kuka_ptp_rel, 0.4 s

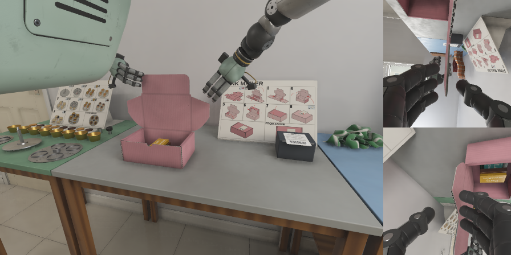R joints 103 64 -115 110 -31 8 -26, 598 -196 1029, 40 58 -71, -91 34 -23, 33, tips 0 -26 145, 23 25 147, 0 25 146, -23 25 147. L joints 88 43 -99 72 -34 58 -38, 635 103 1074, -9 -91 -40, 100 -8 -2, 25, tips 0 22 145, 23 -19 146, 0 -21 147, -23 -19 146. Torso joints 776. Base. Camera -110 -255 1121, 93 19 -31, 20 -98 -2

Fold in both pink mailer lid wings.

R: GRIP(33.6)
L: PTP_REL {A1 -2.20, A2 -1.87, A3 1.52, A4 1.12, A5 1.31, A6 -3.41, A7 1.16}
L: GRIP(13.0)
L: SET_thumb({thumb_x 0.0, thumb_y -8.2, thumb_z -2.5})
L: SET_index({index_x 0.0, index_y 3.9, index_z -0.4})
L: SET_middle({middle_x 0.0, middle_y 4.1, middle_z 0.0})
L: SET_ring({ring_x 0.0, ring_y 3.9, ring_z -0.4})
